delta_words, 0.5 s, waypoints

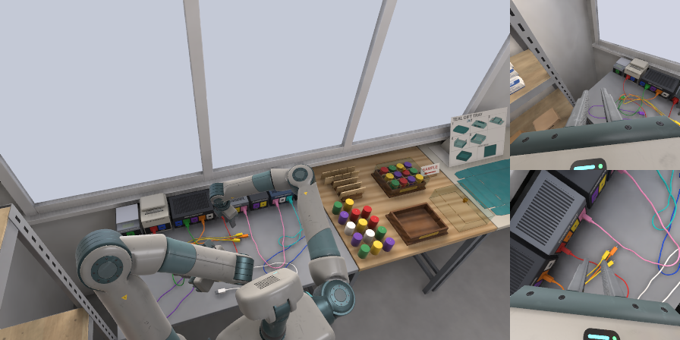R -74 1252 905, 16 97 16, 68 1 -73, 30. L -208 945 511, -75 57 33, 40 0 92, 30. Base. Camera 1348, 2 71 71, 100 -3 0

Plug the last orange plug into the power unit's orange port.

R right 66 down 20 near 16 tipnear 1 cw 29 L right 0 tipaway 0 B500500500
